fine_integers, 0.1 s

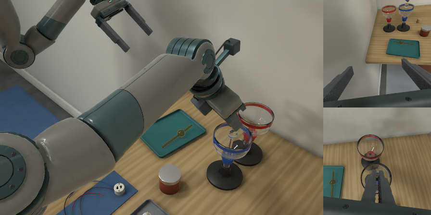R 705 -298 204, 51 18 -84, 34 -94 0, 7. L 523 167 202, 60 -52 -61, -66 -75 -1, 128. Camera 451 -780 690, 12 75 -65, 99 -16 0
70533,-29753,20417,-28784,-5014,-8523,674,52315,16700,20203,24110,-9127,11911,12800

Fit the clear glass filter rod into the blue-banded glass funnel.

70540,-29734,17962,-28785,-5010,-8539,0,52321,16720,20193,24101,-9126,11925,12800
